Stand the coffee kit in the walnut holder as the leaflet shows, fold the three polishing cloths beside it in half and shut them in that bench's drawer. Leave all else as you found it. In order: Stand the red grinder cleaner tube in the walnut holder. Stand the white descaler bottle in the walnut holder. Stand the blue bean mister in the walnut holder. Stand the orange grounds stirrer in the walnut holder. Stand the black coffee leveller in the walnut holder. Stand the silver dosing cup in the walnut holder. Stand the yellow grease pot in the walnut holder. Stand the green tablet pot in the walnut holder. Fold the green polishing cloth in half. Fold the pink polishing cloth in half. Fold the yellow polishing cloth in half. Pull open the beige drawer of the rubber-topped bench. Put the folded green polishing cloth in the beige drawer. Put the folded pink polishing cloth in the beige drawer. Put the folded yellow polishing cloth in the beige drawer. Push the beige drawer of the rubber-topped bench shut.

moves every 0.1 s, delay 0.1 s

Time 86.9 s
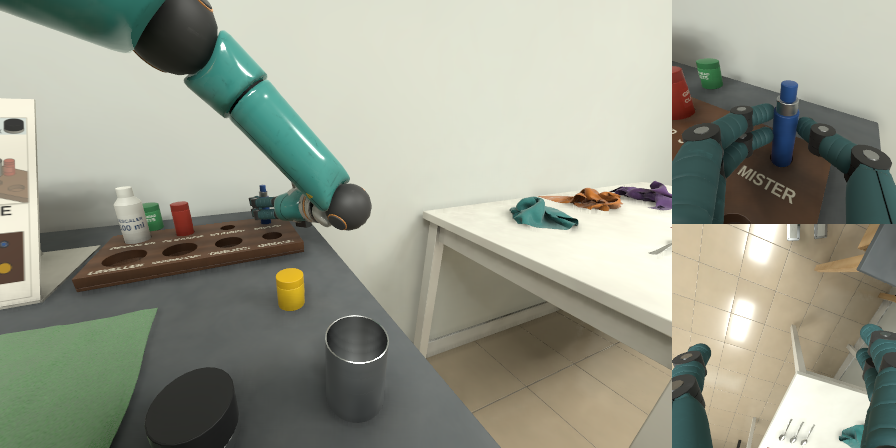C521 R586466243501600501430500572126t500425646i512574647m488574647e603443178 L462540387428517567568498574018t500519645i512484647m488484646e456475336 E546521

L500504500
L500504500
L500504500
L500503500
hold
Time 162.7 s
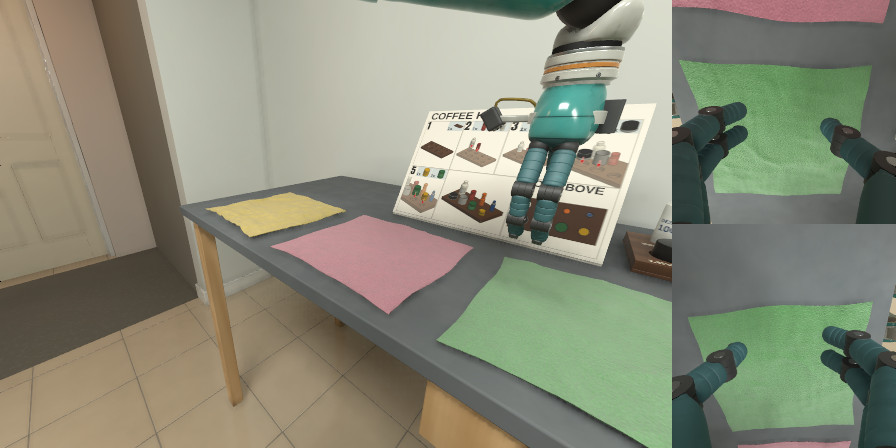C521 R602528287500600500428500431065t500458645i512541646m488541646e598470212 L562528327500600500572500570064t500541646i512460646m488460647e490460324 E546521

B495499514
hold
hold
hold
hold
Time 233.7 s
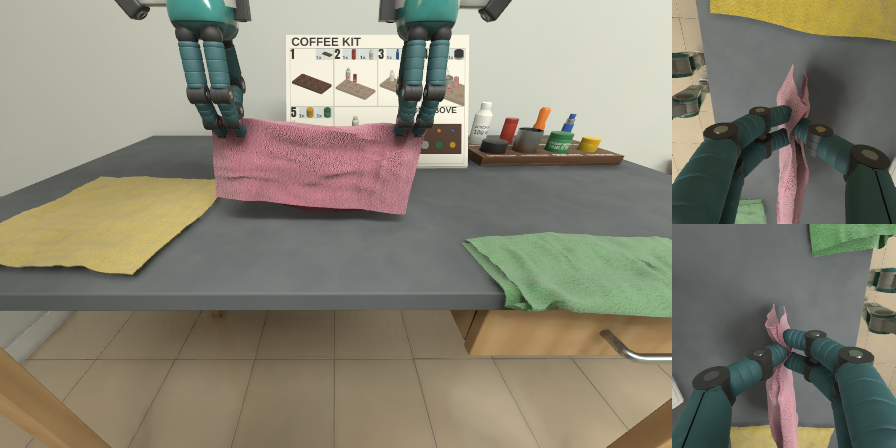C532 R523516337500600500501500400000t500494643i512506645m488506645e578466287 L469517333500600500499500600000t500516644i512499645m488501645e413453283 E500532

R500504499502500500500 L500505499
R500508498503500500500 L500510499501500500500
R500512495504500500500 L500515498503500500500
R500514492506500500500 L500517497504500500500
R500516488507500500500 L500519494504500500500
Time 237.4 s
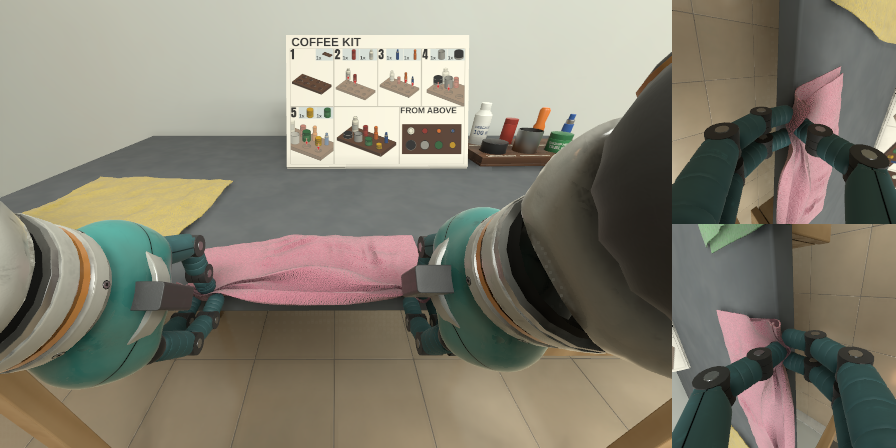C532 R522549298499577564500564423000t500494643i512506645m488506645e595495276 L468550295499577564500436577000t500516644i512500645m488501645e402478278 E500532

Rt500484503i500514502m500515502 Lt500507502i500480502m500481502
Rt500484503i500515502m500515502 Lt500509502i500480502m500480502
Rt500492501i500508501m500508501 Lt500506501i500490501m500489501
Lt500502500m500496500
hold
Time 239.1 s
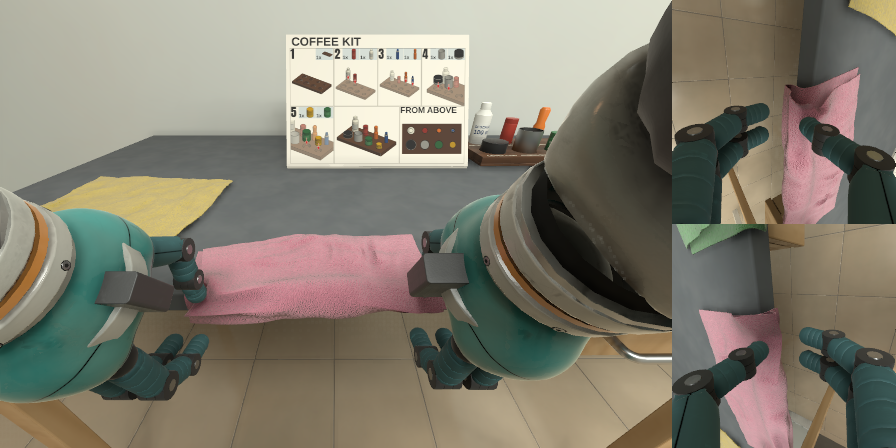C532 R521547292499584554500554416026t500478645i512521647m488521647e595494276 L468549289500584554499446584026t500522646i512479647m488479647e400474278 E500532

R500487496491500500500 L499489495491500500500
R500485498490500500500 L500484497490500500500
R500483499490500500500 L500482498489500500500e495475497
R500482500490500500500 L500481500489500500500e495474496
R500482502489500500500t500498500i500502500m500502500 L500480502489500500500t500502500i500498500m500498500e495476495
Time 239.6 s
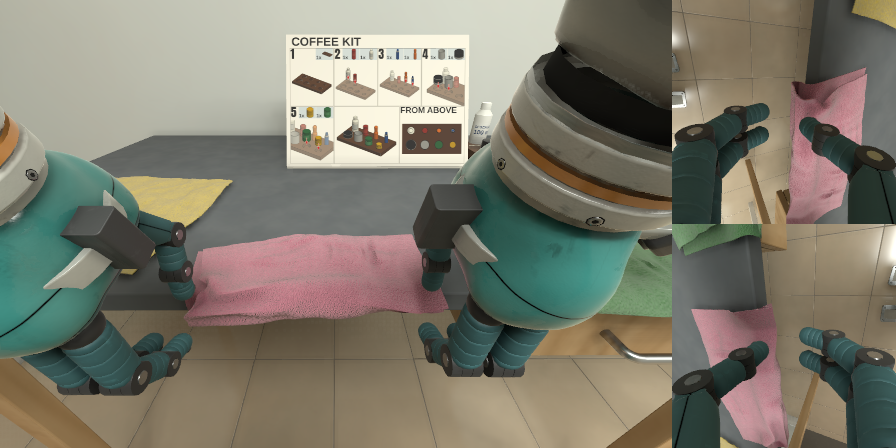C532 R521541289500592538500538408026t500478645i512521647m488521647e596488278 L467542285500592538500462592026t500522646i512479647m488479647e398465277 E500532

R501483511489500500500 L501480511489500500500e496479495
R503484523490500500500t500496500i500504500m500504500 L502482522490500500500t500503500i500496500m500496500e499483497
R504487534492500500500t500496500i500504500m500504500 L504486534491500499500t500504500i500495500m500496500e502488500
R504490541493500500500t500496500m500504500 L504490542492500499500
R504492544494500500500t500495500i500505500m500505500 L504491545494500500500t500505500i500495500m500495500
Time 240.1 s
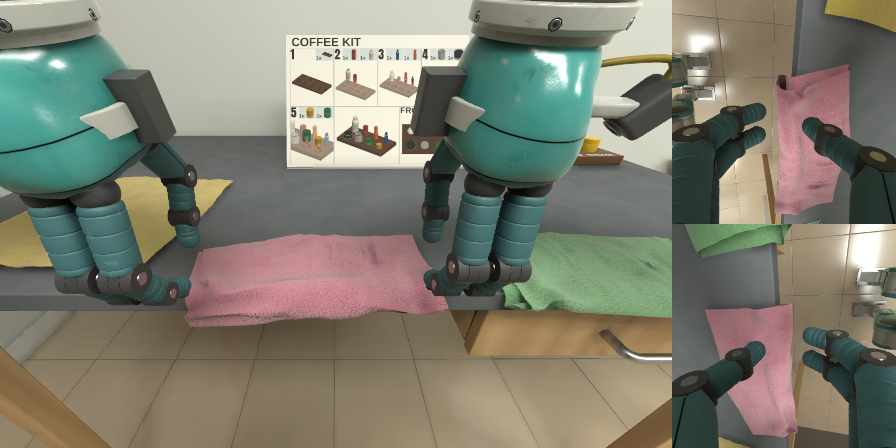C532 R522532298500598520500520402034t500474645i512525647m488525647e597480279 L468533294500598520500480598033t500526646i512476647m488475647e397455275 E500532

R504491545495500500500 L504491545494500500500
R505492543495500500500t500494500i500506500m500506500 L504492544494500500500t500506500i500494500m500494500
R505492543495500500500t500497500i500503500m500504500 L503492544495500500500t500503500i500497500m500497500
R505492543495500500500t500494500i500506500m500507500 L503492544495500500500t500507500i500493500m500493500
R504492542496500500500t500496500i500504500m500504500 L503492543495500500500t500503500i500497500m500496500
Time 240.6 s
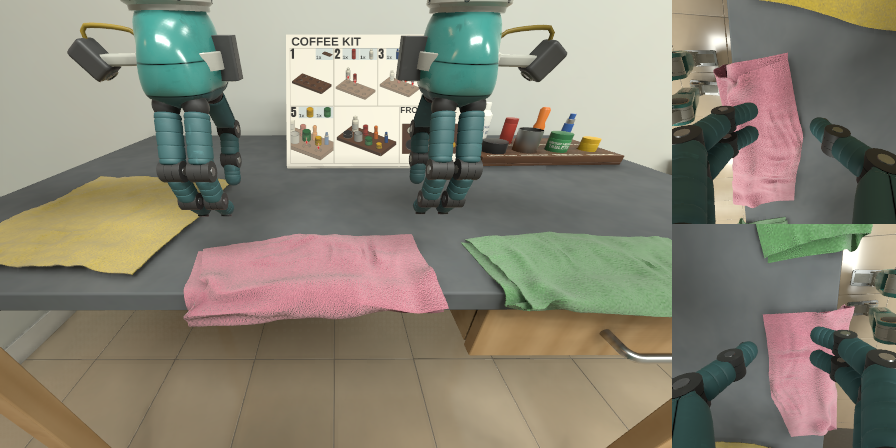C532 R525527321500600509500509400047t500467645i512531647m488531647e592476282 L471528318500600508500492600046t500532646i512469647m488469647e405455280 E500532

R504493538496500500500t500494500i500506500m500506500 L503493539495500501500t500506500i500493500m500493500
R504494533497500499500t500497500i500504500m500503500 L503493534496500501500t500503500i500496500m500497500
R503495527497501499500t500495500i500505500m500505500 L502494528497500500500t500505500i500495500m500495500
R503496522498501500500i500504500 L501496522498500500500
R502498516499500500500 L501497516498500500500t500503500i500497500m500497500
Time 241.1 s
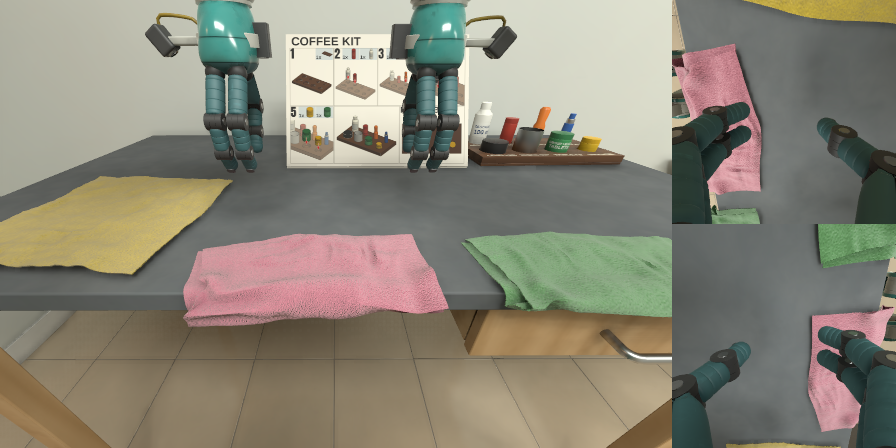C532 R527524338500600501501501400059t500462645i512537647m488537647e579472287 L472525336500600499500501600058t500538646i512463647m488463647e419458286 E500532

R501498510 L501498511t500502500
R501499505500500500500
L500500501
hold
hold
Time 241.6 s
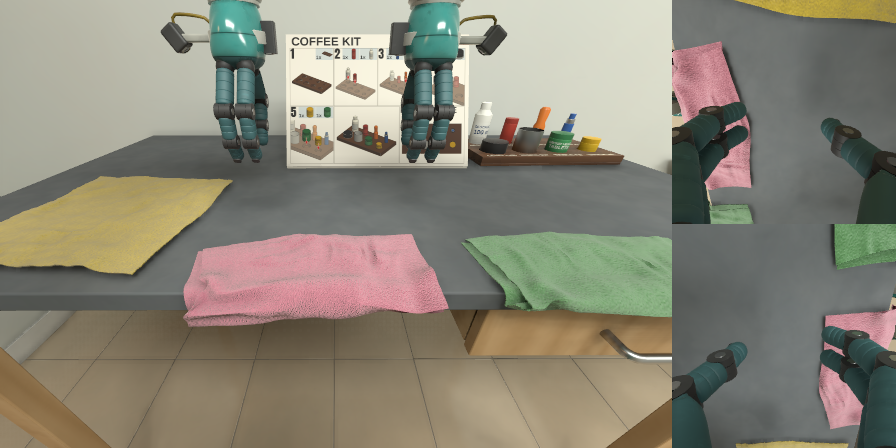C532 R528523345500600499500499400065t500458645i512540647m488540647e575471288 L473524342500600496500504600065t500542646i512459647m488460647e425459288 E500532

hold
hold
L500500501
L500499501
hold
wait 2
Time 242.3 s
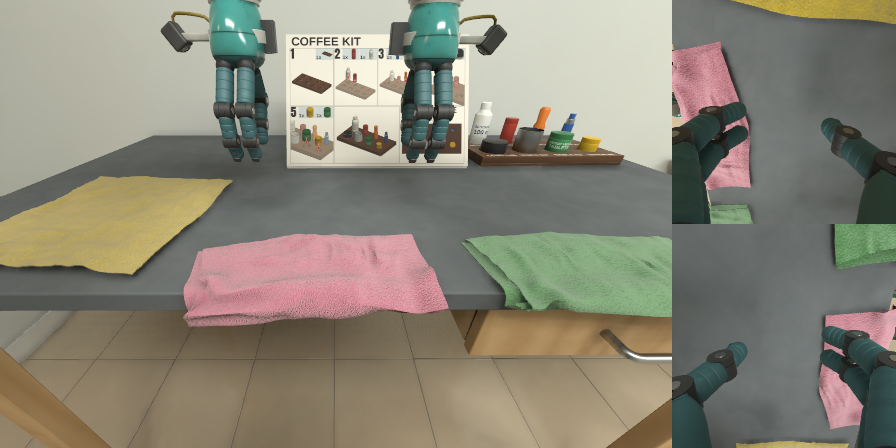C532 R528523345500600499500499400065t500458645i512540647m488540647e575471288 L473523342500600497500503600065t500542646i512459647m488460647e425459288 E500532

B500501500
B500503500
B500507500
B500510500
B500514500
B500517500
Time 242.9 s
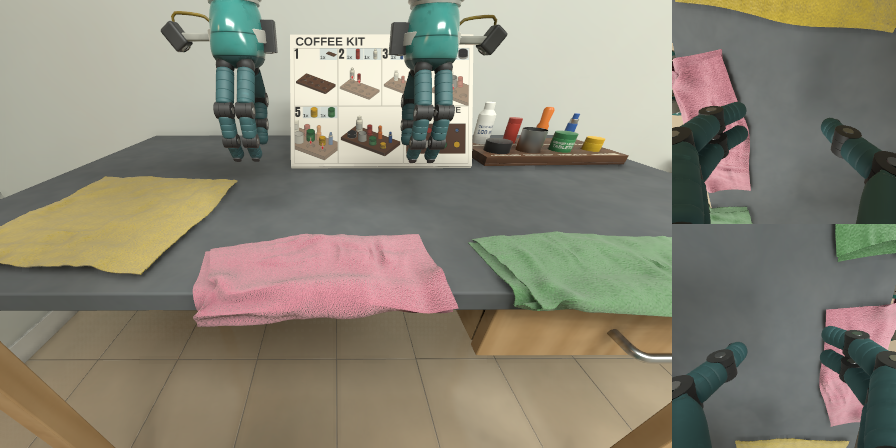C532 R528523345500600499500499400065t500458645i512540647m488540647e576471288 L473523342500600497500503600065t500542646i512459647m488460647e426459288 E500532

B500521500
B500523500
B500526500
B500529499
B500531499
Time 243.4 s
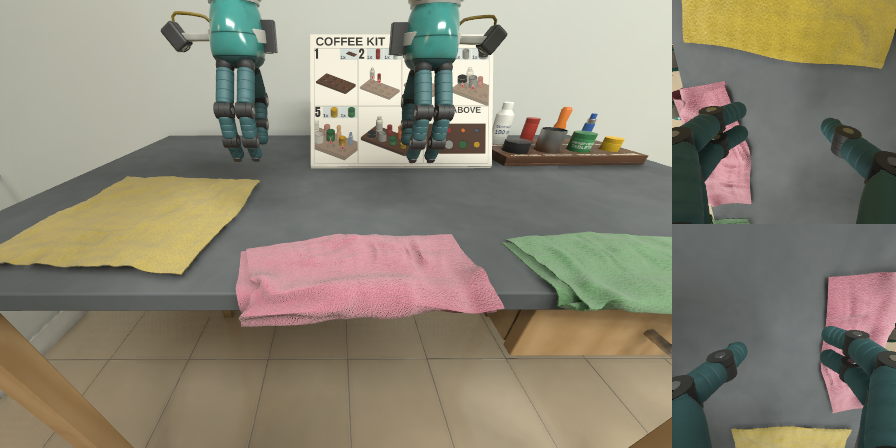C532 R528523345500600499500499400065t500458645i512540647m488540647e577471288 L473523342500600497500503600065t500542646i512459647m488460647e426459288 E500532

B500533500
B500535500
B500537500
B500538500
B500538500
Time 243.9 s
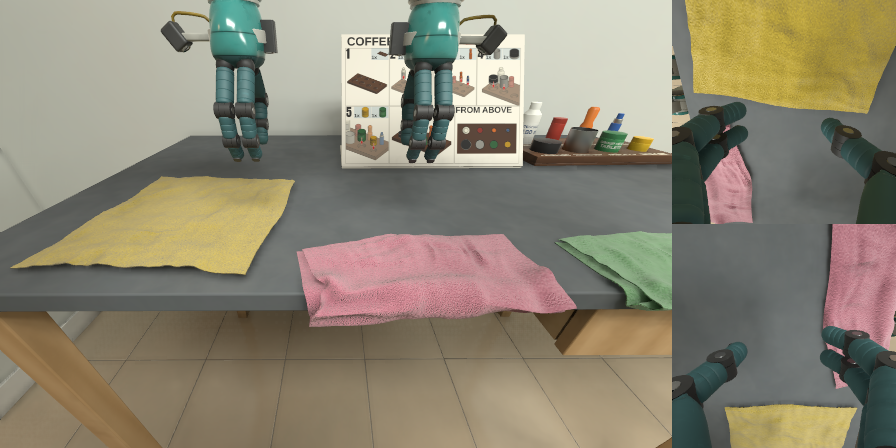C532 R528523345500600499500499400065t500458645i512540647m488540647e577471288 L473523342500600497500503600065t500542646i512459647m488460647e427459288 E500532

B500539499
B500539499
B500539500
B500539500
B500537500
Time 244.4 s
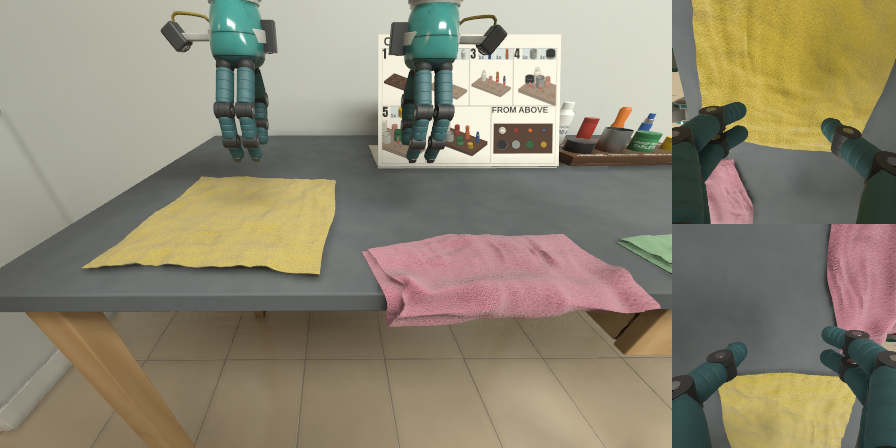C532 R528523345500600499500499400065t500458645i512540647m488540647e577471288 L473523342500600497500503600065t500542646i512459647m488460647e427459288 E500532

B500536500
B500535500
B500534499
B500531499
B500529500
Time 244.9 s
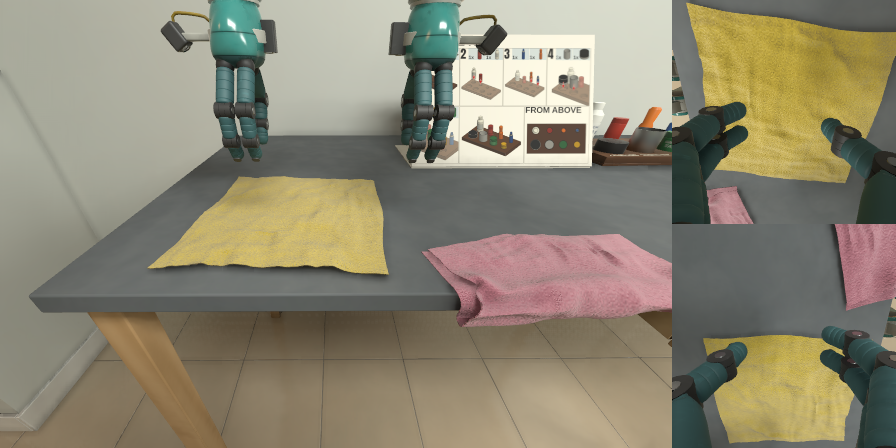C532 R528523345500600499500499400065t500458645i512540647m488540647e577471288 L473524342500600497500503600065t500542646i512459647m488460647e427459287 E500532

B500526500
B500524500
B500521500
B500517500
B500514500
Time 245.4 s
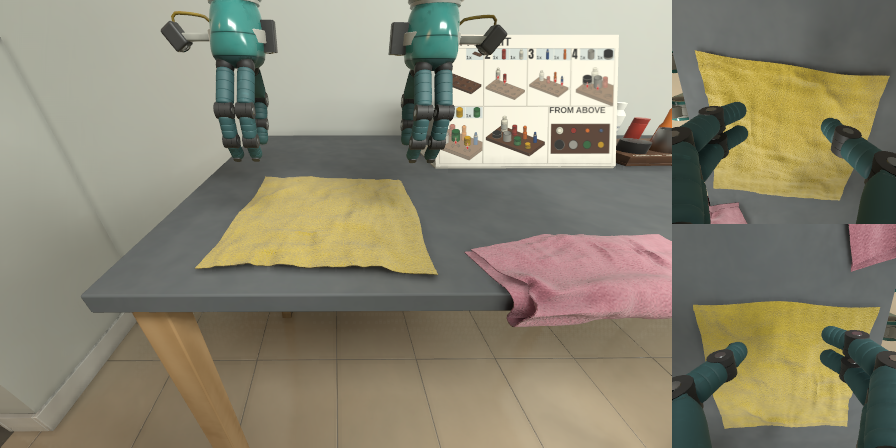C532 R528523345500600499500499400065t500458645i512540647m488540647e576471288 L473524343500600497500503600065t500542646i512459647m488460647e426459288 E500532

B500511500
B500507500
hold
hold
hold
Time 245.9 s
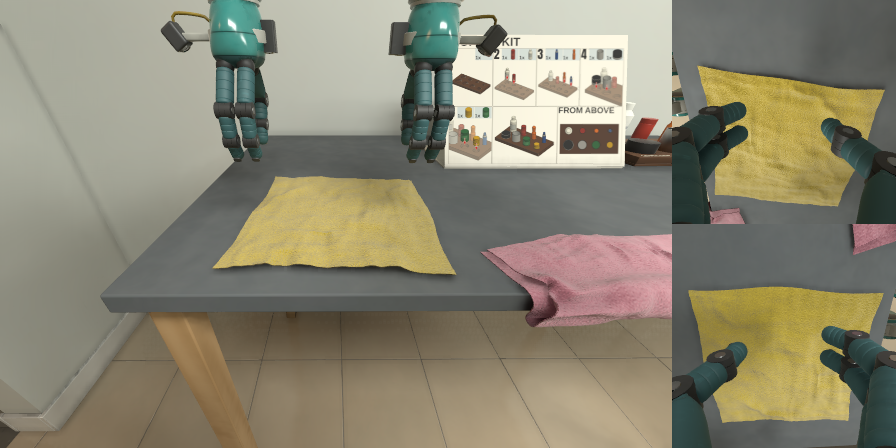C532 R528523345500600499500499400065t500458645i512540647m488540647e576471288 L473524343500600497500503600065t500542646i512459647m488460647e425459288 E500532

hold
hold
hold
hold
R500501500 L500501500
R501506499 L500506500
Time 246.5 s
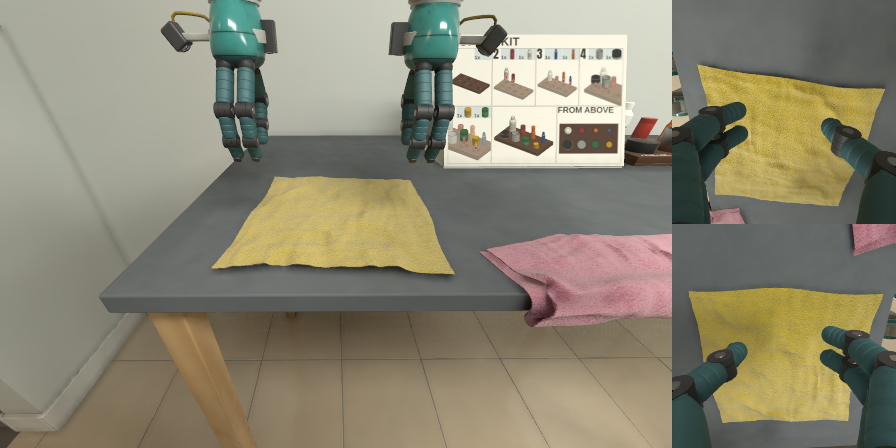C532 R528523345500600499500499400065t500458645i512540647m488540647e575471288 L473523342500600497500503600065t500542646i512459647m488460647e425459288 E500532

R502512498500501500500 L500512501500501500500
R503519498500502500500 L501520501500502500500
R504525497500503500500 L502525502500502500500
R504530496500503500500 L502530502500503500500
R504531496500503500500 L502532502500503500500
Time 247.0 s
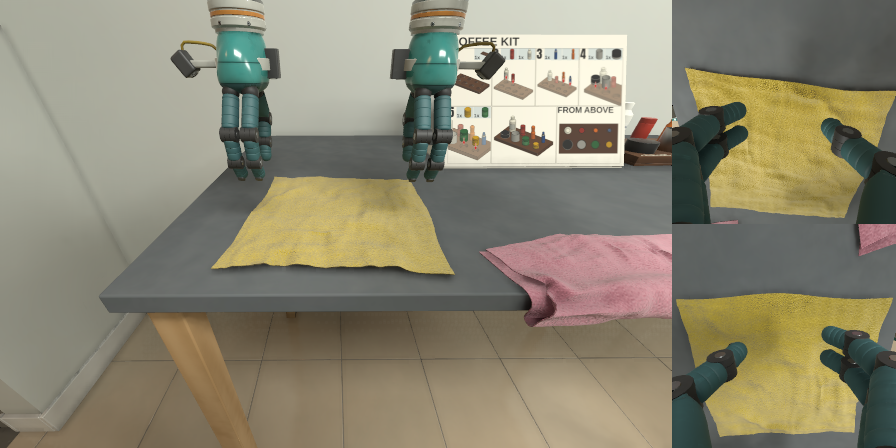C532 R529531344500600499498499400065t500458645i512541647m488540647e577476287 L473532343500600496502504600065t500542646i512459647m488460647e426463288 E500532

R504529496 L501530502500502500500
R503525497500502500500 L501525501500502500500
R501519499 L500519501
R500514500 L500515500
R500510500 L500510500
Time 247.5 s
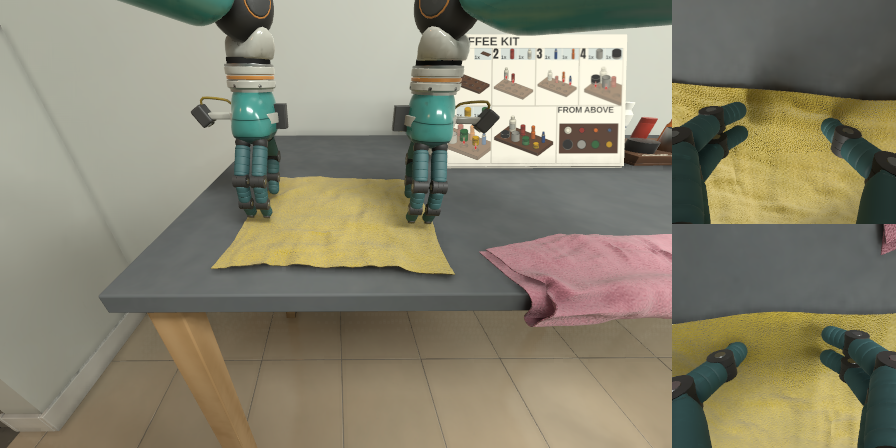C532 R530545342500600499493499400065t500458645i512541647m488540647e579483285 L474546344500600496506504600065t500542646i512459647m488460647e429471288 E500532

R500507500 L500506500
L500503500
Rt500499500
L500501500
hold
Rt500501500
Rt500505500i500496500m500496500 Lt500494499i500504499m500504499
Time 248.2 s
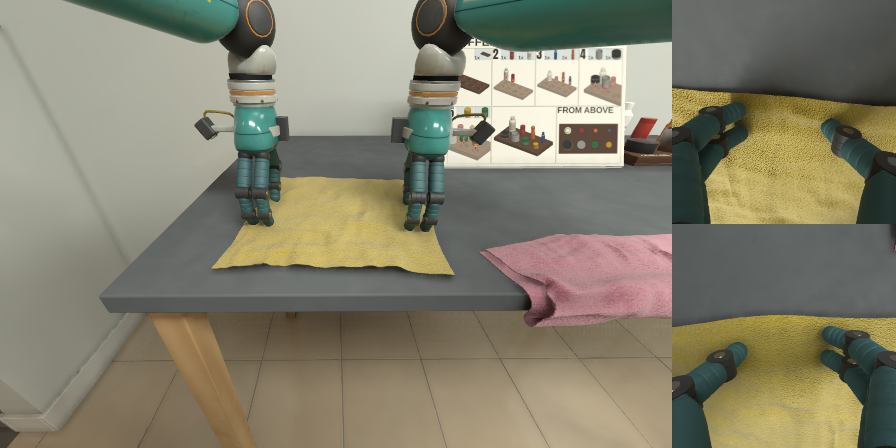C532 R530548342500600499493499400065t500458645i512541647m488540647e578485285 L474549344500600497506503600065t500542646i512459647m488460647e430473288 E500532

Rt500510499i500493499m500493499 Lt500489499i500508499m500508499
Rt500513499i500490499m500490499 Lt500485498i500511499m500511499
Rt500515498i500488499m500490499 Lt500487498i500510499m500510499
Rt500512498i500490499m500491499 Lt500492499i500507499
R501501499t500508499 Li500505500m500504500
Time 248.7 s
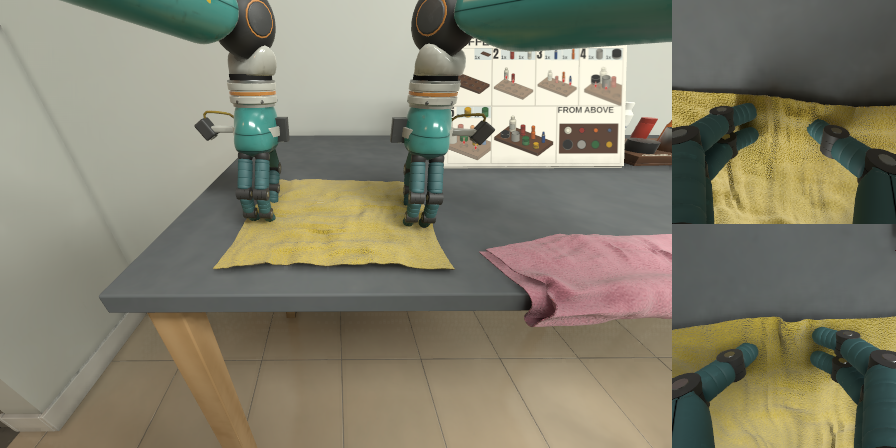C532 R530548342500600499494499400046t500468645i512532646m488531646e578485285 L474549344500600496506504600042t500529644i512469646m488470646e429473288 E500532

Rt500501500i500498500m500499500 Lt500501501i500501501m500501501
Rt500494502i500503501m500505501 Lt500506502i500496501m500496501
Rt500490502i500506501m500507501 Lt500508502i500493501m500493501
Rt500490502i500507501m500506501 Lt500507501
Rt500490501 Lt500506500
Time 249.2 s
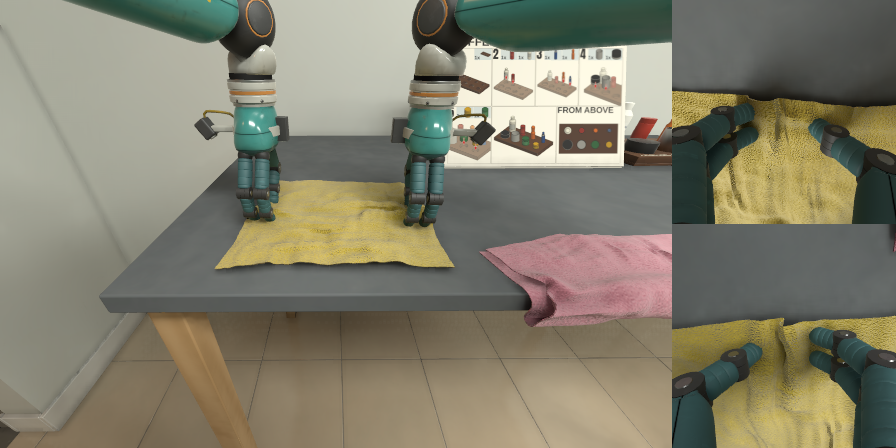C532 R530548342500600499494499400043t500471645i512531646m488531646e578485285 L474549344500600496506504600046t500531645i512468647m488468646e430473288 E500532

Rt500491501i500505500m500502500 Lt500505500
Rt500492501 Lt500504500
Rt500497501i500501500m500499500 Lt500501500i500501500
Rt500504500i500495500m500496500 Lt500494499i500505499m500505499
Rt500511498i500490499m500491499 Lt500487498i500510498m500510498
Rt500517496i500486498m500487498 Lt500481496i500514497m500514497
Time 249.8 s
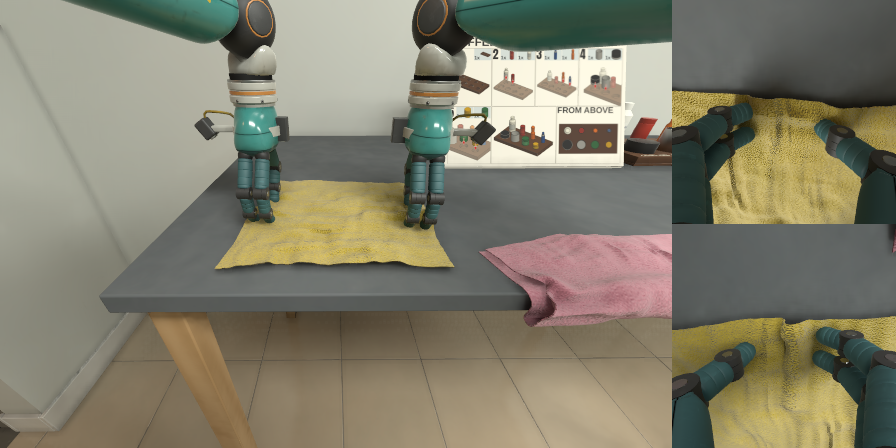C532 R530548342500600499494499400050t500467645i512535646m488532647e578485285 L474549344500600496506504600050t500535645i512468647m488467646e429473289 E500532

Rt500514497m500490498 Lt500487497i500510498m500510498
Rt500508499 Lt500494500i500506500m500506500
Rt500489503i500505502m500507502 Lt500511503i500492502m500492502
Ri500508502
Rt500490502 Lt500510502
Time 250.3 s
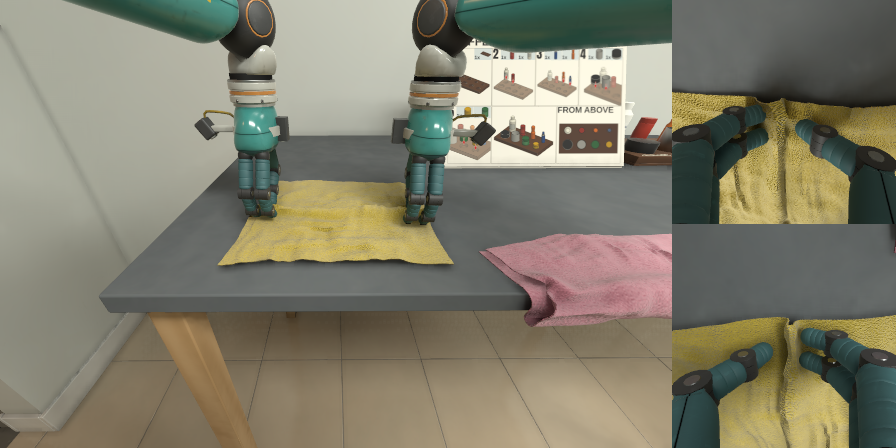C532 R531548342500600499493499400026t500480643i512523645m488522645e578485285 L474549344500600496506504600025t500521643i512479645m488478645e429473288 E500532

Rt500494501i500506501 Lm500497501
Rt500495501m500502500
Rt500501500i500499500m500498499 Lt500499500i500501500m500501500
Rt500506499i500495499m500495499 Lt500494499i500505499m500505499
Rt500510498i500492498m500491498 Lt500498500i500501500m500502500
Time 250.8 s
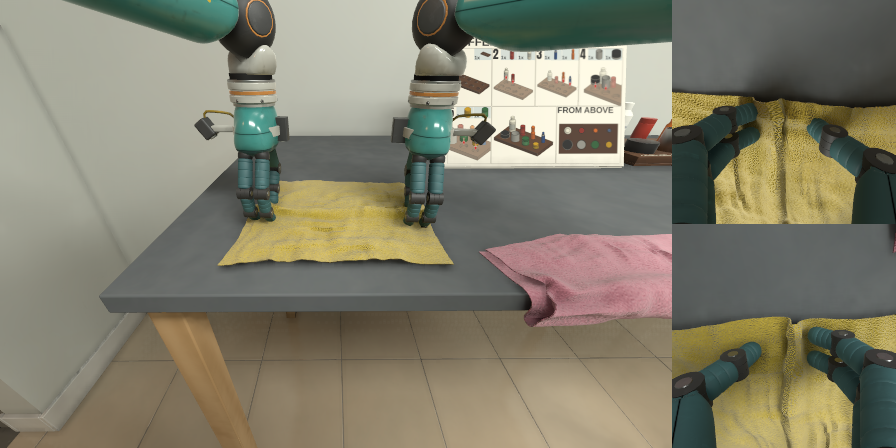C532 R531548342500600499494499400039t500471645i512528646m488527646e578485285 L474549344500600496506504600040t500529645i512472646m488471646e429473288 E500532

Rt500511497i500491498m500492498 Lt500493499i500505499m500506499
Rt500507498i500494499m500495499 Lt500491498i500507499m500508499
Rt500502500i500497500m500498500 Lt500494499i500505500m500505499
Rt500499502i500500501m500500501 Li500503500m500503500
Rt500497502 Lt500500501
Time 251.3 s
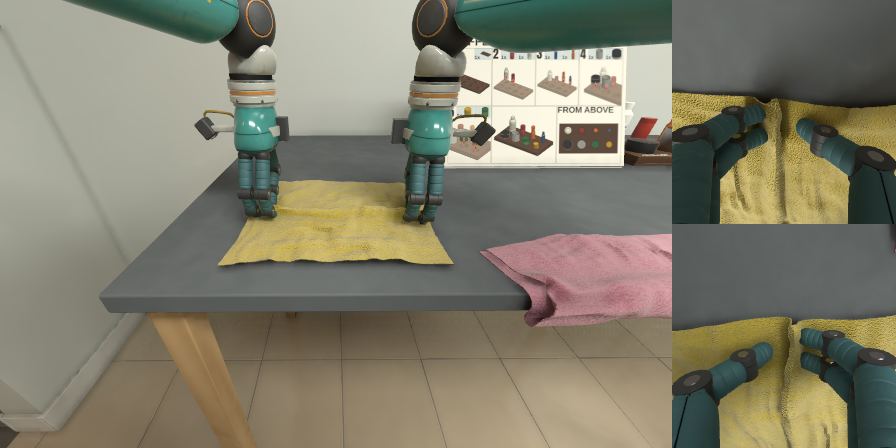C532 R531548342500600499494499400021t500482643i512520645m488519645e578485285 L474549344500600496506504600023t500519643i512479645m488479645e429473288 E500532

Ri500501501 Lt500509502i500494501m500494501
Rm500500501 Lm500493501
Rt500498501
Rm500501501
Lt500502500
Lt500499500i500501500m500501500
R500502500t500497501i500501501 L500502500t500489497i500508498m500509498
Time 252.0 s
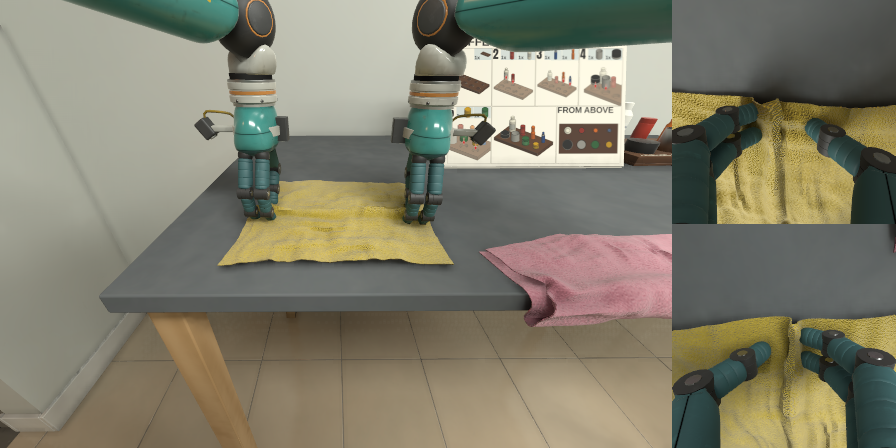C532 R530548342500600499494499400023t500480644i512521646m488520646e578485285 L474549344500600496506504600037t500527645i512473646m488473646e429473288 E500532

Ri500502501m500502500 Lt500480493i500515496m500515496
Rt500496501m500503500 Lt500477491i500518494m500518494
Rt500495501i500503500 Lt500486495i500513497m500512497
Ri500503501m500503501 Lt500515506i500491504m500490504
Rt500494502i500504501m500503501
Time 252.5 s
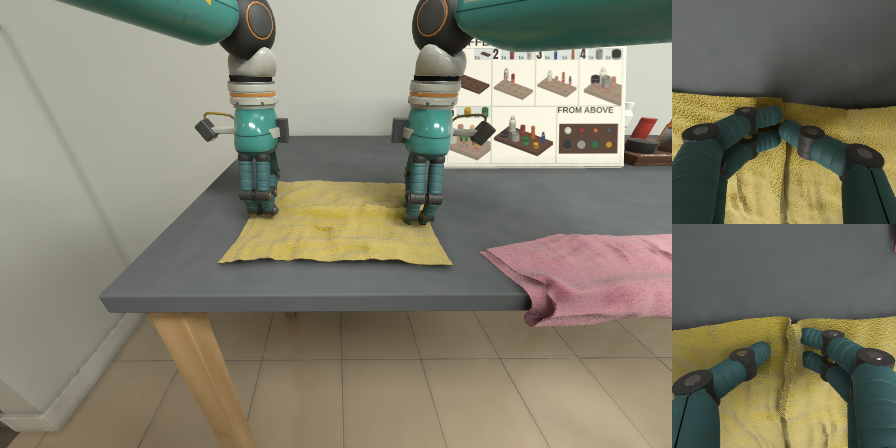C532 R530548342500600499494499400025t500479644i512521646m488522646e578485285 L474550344500600496506504600000t500505638i512491642m488491642e430473288 E500532

R500502501t500494502 Lt500512506i500491504m500492504
Rt500494502i500504501 Lt500504502i500495502
Lt500499500i500501500m500503499
Rt500494502 Lt500495498i500506498m500506498
Rt500498501i500501500m500499500
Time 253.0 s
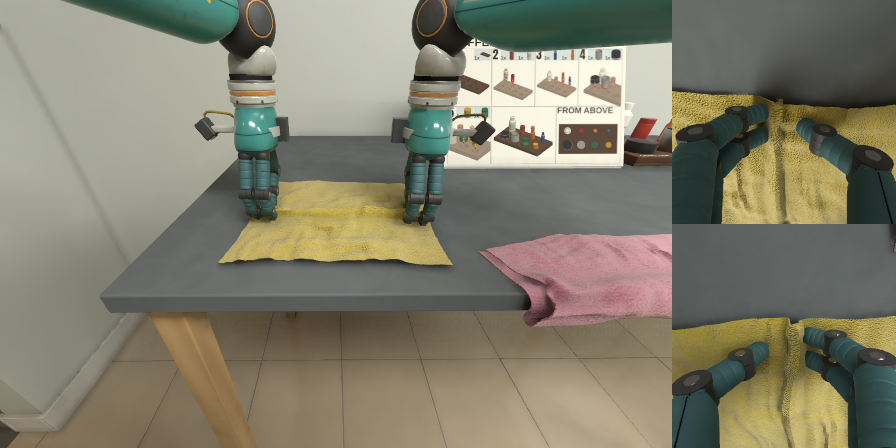C532 R530548342500600499493499400028t500478645i512523646m488523647e578485285 L474549344500600496506504600021t500519645i512481646m488481647e430473289 E500532

R500503500t500504499i500496499m500495499 Lt500497499i500504499m500503499
Rt500509497i500492498m500492498 Lt500499500
Rt500511496i500491497m500491497 Lt500501501i500499501m500499501
Rt500510497i500492498m500493498
Rt500510497i500491498m500492498 Lt500500501i500501501
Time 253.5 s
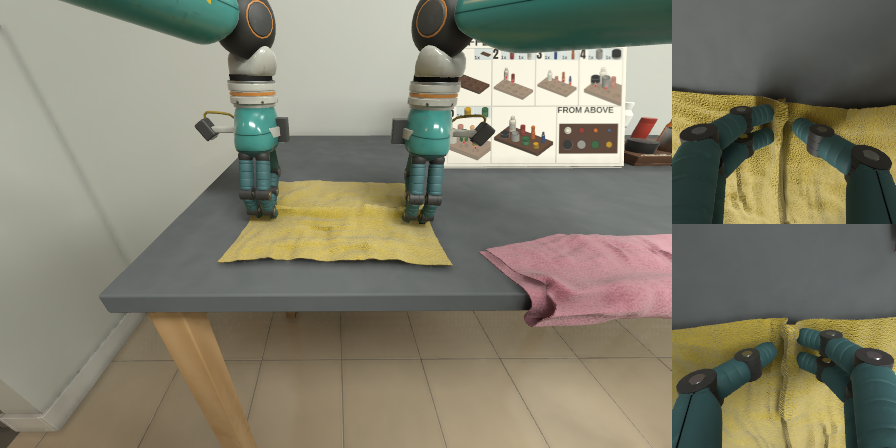C532 R530548342500600499493499400012t500487642i512517644m488515645e578485285 L474549344500600496506504600014t500516643i512485645m488485645e430473289 E500532

Rt500506499
Rt500490504i500505503m500506502 Lt500501501
Rt500487505i500509504m500508503
Ri500510504m500508503 Li500499500
Rt500492503i500509503m500506502
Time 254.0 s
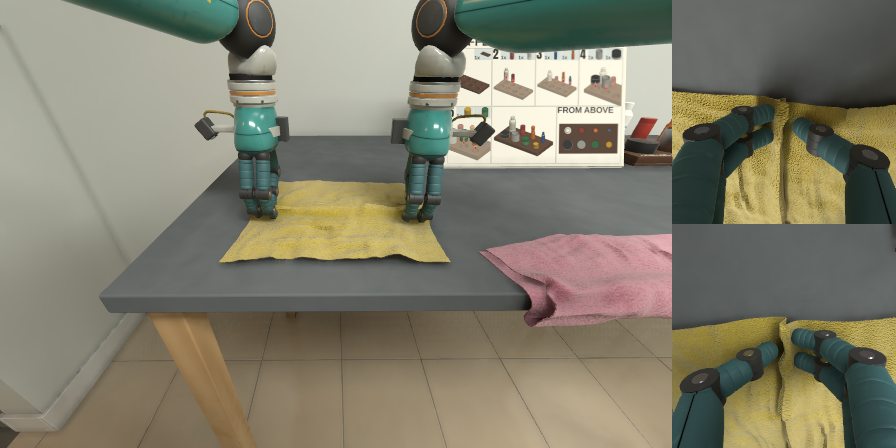C532 R530548342500600499494499400011t500486643i512514645m488515645e578485285 L474549344500600496506504600014t500516644i512485646m488484646e429473288 E500532

Rt500493503i500508503
R500500500t500493502i500508502 L500500500t500502501
Rt500493502m500503501
Rm500499500
Ri500504501 L500501501
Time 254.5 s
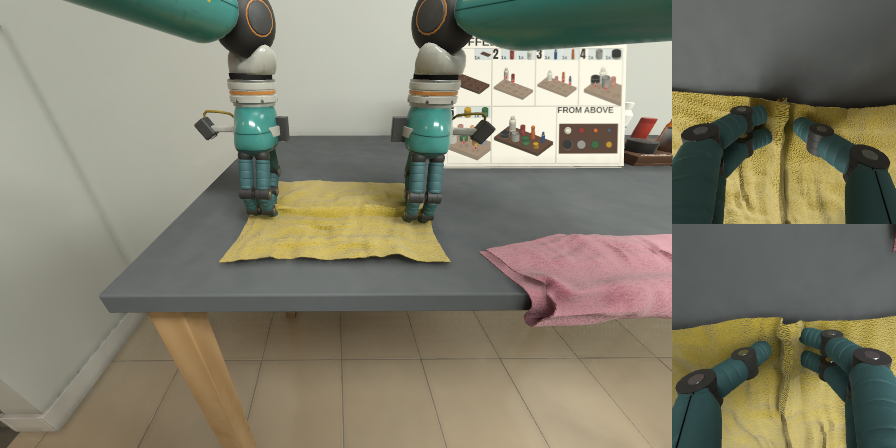C532 R530548342500600499494499400024t500480646i512521647m488521647e578485285 L474549344500600496506504600015t500517645i512485646m488484646e429473288 E500532

Ri500503501
Ri500502501
R500503501i500501500
R501505501t500498500i500500501 L500503501m500499501
Ri500499500 Li500498501
hold
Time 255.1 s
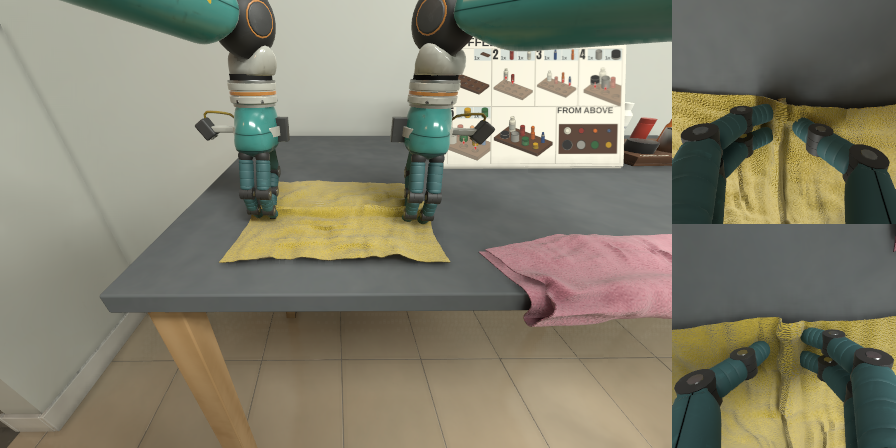C532 R530548342500600499494499400025t500479646i512522648m488519647e578485285 L474549344500600497506503600015t500516644i512484646m488484646e430473289 E500532

Rt500499501i500498500 Lt500503501m500499500
hold
Rt500499500i500497499m500498499 Li500499500m500500501
Rt500506500i500493499m500494500 Lt500498501i500504500m500504500
hold
Ri500498499m500495500 Lt500497501i500504500m500505500
Rt500500499m500494500 Lt500496501i500505500m500505500
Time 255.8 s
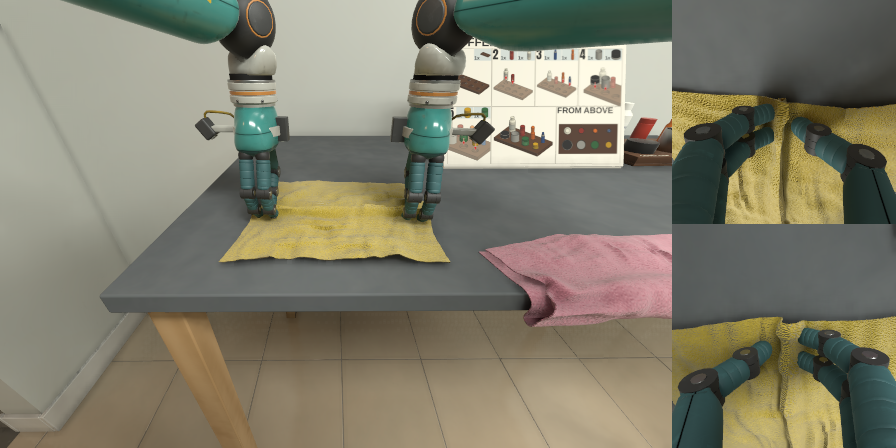C532 R530548343500600499494499400017t500481646i512517647m488514647e578485285 L474549344500600497506503600011t500515645i512486647m488486647e430473289 E500532

R500505498m500494500 Lt500496500i500505500m500505500
Rm500494500 Lt500501500i500505500m500505500
Rm500494499 Lt500501500i500506500m500505500
Rt500506498i500496499m500495498 Li500507500m500506500
Rt500516495i500489497m500489495 Li500507499m500506500
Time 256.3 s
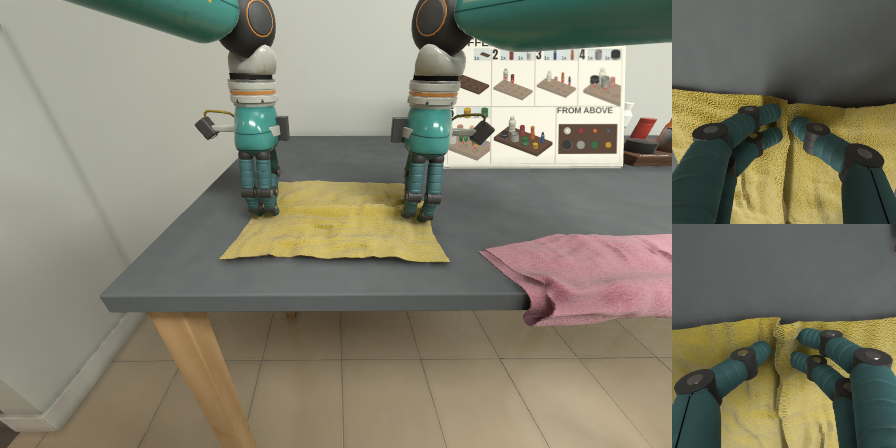C532 R530548343500600499494499400018t500479645i512519646m488510647e578485286 L474549344500600497506503600006t500515646i512490648m488493647e430473289 E500532

Rt500524490i500483494m500483492 Li500502499m500506500
Rt500522490i500484494m500485492 Lt500492497i500508497m500505497
Ri500488495m500486493 Lt500483493i500515494m500512494
Rt500514493i500492497m500485493 Lt500476488i500520490m500517490
Lt500476487i500520490m500517490
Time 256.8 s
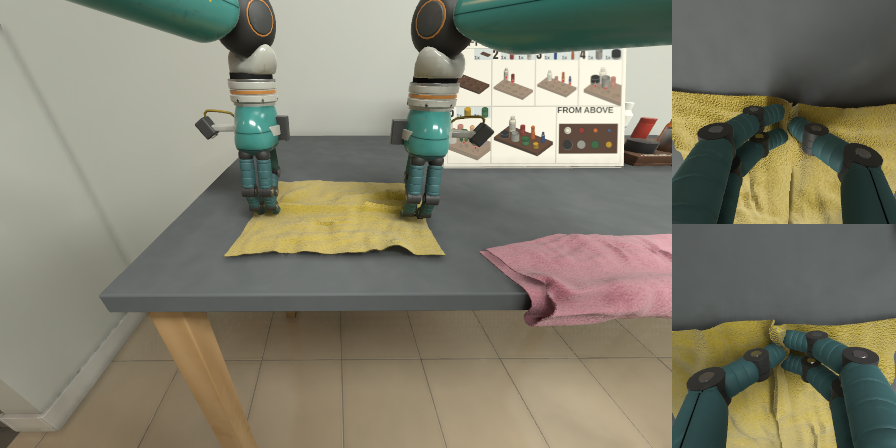C532 R530548342500600499494499400000t500493641i512506642m488503644e578485285 L474549344500600496506503600000t500513645i512494647m488497646e430473289 E500532

Ri500492497
Rt500514493
Rm500484493
hold
Rt500515492i500491496
hold
Rm500484492
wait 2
R501499500 L499500500
R501495500 L499497500
R501491500t500516492 L499493500t500478488
R501488500i500491496 L499489499m500518490
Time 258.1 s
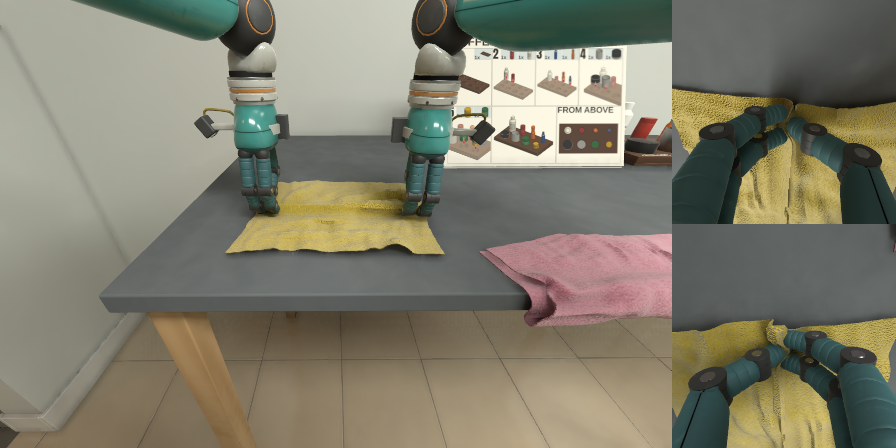C532 R530547342500600499494499400000t500493642i512506643m488502645e578485285 L474548344500600496506504600000t500511645i512495646m488497646e429473289 E500532

R500489500m500484492 L500488499
R500491500i500490496m500483492 L500490499
R500493500t500516491 L499492499
R500494500 L499495499
Rt500517491i500489495m500483491
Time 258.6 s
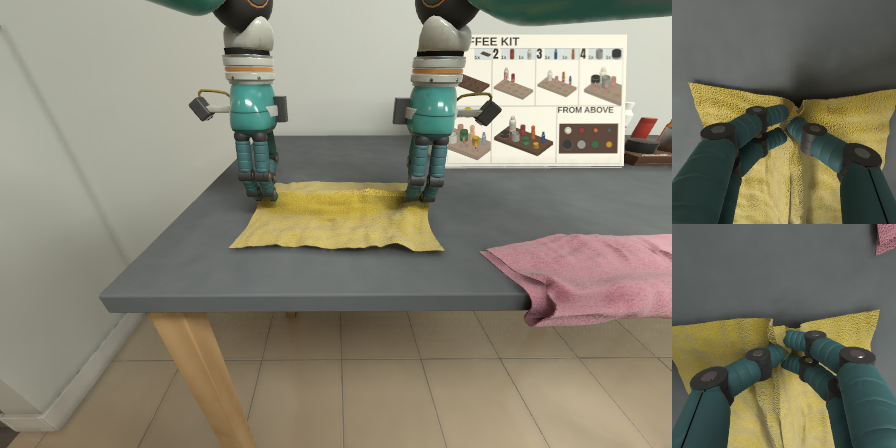C532 R530542342500600499494499400000t500493643i512505643m488502646e579482286 L474542343500600496506504600000t500512645i512496646m488497646e428469288 E500532

L500500500
hold
Rm500482491
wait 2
R500497499500499500500t500518490 L499497499
R501493499 L499493498
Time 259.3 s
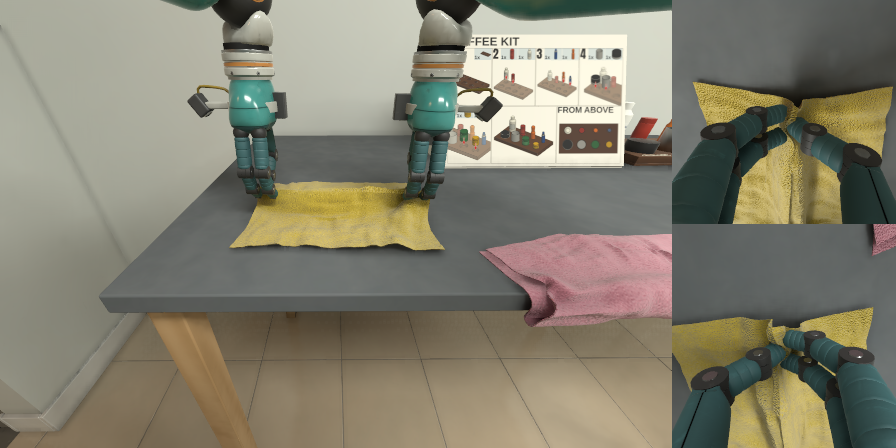C532 R530541342500600499494499400000t500493643i512505644m488502646e579482286 L474542343500600496506504600000t500512645i512496646m488497646e428469288 E500532

R501487499 L500487497501499500500
R500484498500499500500 L500484495501498500500
R500478498501498500500 L499479494
R500475497 L499476494500498500500
R501473497500498500500 L500472494501498500500
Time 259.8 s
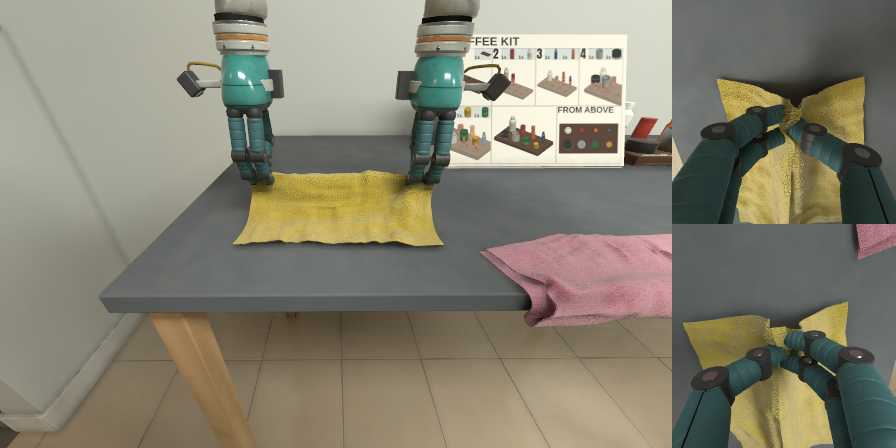C532 R530533341500600500496500400000t500494643i512505644m488502646e581478286 L474534341500600498505502600000t500512645i512496646m488497646e424464288 E500532

R501471497 L499471493501498500500
R500472497500498500500 L499473493501498500500
R500475497500498499500 L499476494500498500500
R500480498 L500479495500498500500
R501483499500499500500 L500483496
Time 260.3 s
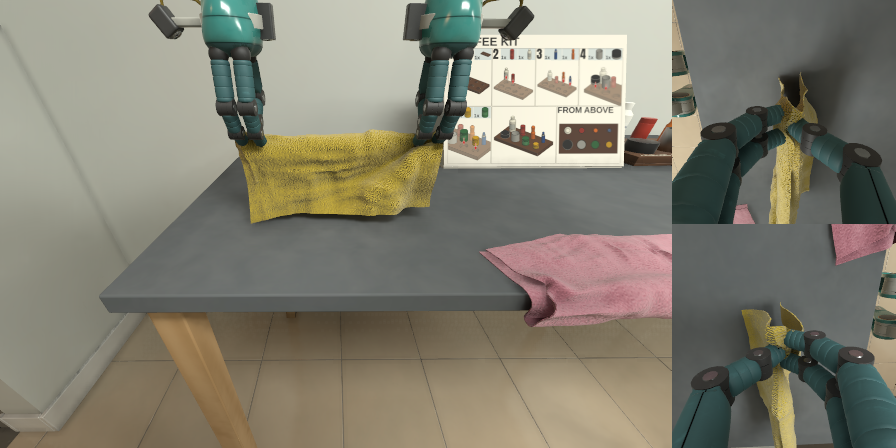C532 R530518340500600500499500400000t500494643i512505644m488502646e582471286 L474519338500600499501501600000t500512645i512496646m488497646e420456286 E500532

R501487499 L500488497
R500491499500499500500 L499491498
R500496500 L499495499500499500500
hold
L500501500500500500500
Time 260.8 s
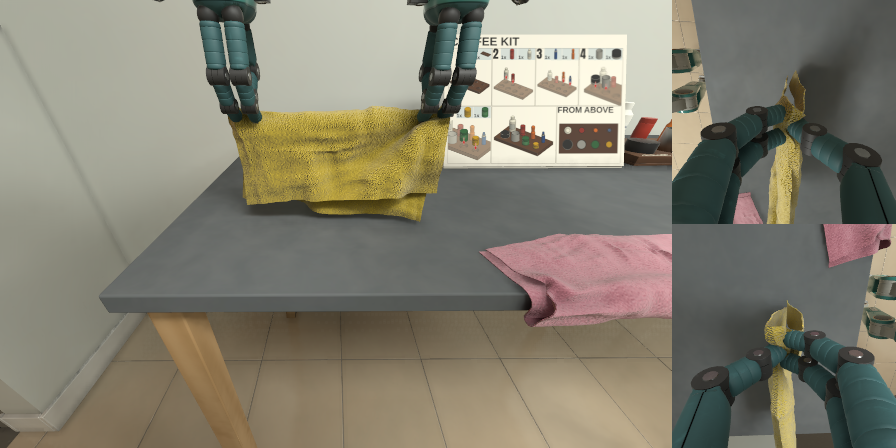C532 R530512339500600500501500400000t500494643i512505644m488502646e582468286 L474513336500600500499500600000t500512645i512496646m488497646e419452285 E500532

hold
hold
hold
hold
hold
